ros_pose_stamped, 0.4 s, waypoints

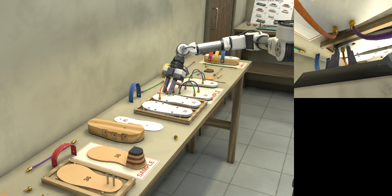R 792 -28 47, 13 54 -83, -98 21 -1, 24. Base. Camera 149 1473 659, 42 -83 -37, -89 -45 0
pose: {position: {x: 0.7917, y: -0.0281, z: 0.0468}, orientation: {x: -0.603, y: 0.743, z: 0.176, w: 0.230}}
gripper: {position: 0.0236}
base: {forward: 0.0000, left: 0.0000, turn_left: 0.000}

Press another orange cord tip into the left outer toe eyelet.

pose: {position: {x: 0.7899, y: -0.0331, z: 0.0556}, orientation: {x: -0.603, y: 0.743, z: 0.176, w: 0.230}}
